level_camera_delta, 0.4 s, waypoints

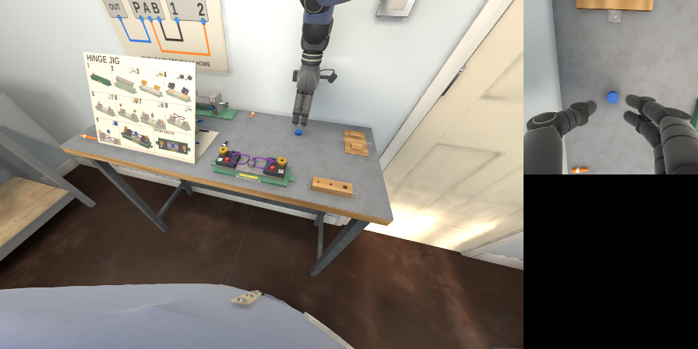R 150 350 603, 1 100 -1, -30 0 -95, 45, tips 0 -35 176, 15 33 178, -15 33 178. Base. Camera 426, 0 75 66, 100 0 0

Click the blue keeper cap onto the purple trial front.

R499517500501500500501t500500501i500499500m500501500 B500500500
